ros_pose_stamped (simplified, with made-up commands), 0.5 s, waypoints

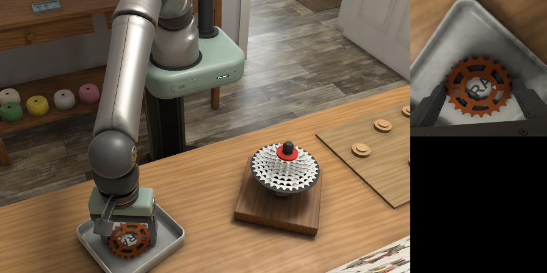R 620 -321 20, 0 0 -100, -45 -89 0, 86. Base. Camera 1123 -380 711, -68 30 -66, 41 91 0
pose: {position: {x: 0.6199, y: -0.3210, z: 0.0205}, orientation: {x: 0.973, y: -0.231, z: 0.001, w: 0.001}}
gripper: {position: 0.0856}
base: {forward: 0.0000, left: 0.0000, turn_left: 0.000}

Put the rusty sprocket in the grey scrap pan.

pose: {position: {x: 0.6199, y: -0.3210, z: 0.0165}, orientation: {x: 0.973, y: -0.231, z: 0.001, w: 0.001}}
gripper: {position: 0.1006}
base: {forward: 0.0000, left: 0.0002, turn_left: 0.000}
